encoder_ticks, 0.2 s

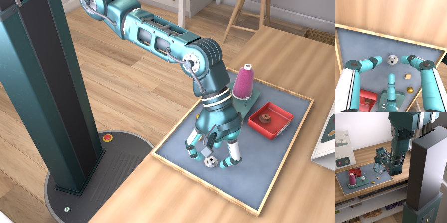R joints 22 8 78 -12 -48 -162, 455 -170 811, 0 0 -100, -81 58 0, 50, tips 0 -33 152, 29 17 152, -29 17 153. Torso joints 792. Base. Camera 473 -587 1368, -21 67 -72, 96 29 -1
2299,2141,2937,1915,1507,207,50,0,-33,152,29,17,152,-29,17,153,792,0,0,2048

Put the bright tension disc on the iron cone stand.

2298,2142,2937,1913,1505,208,50,0,-33,152,29,17,152,-29,17,153,792,0,0,2048
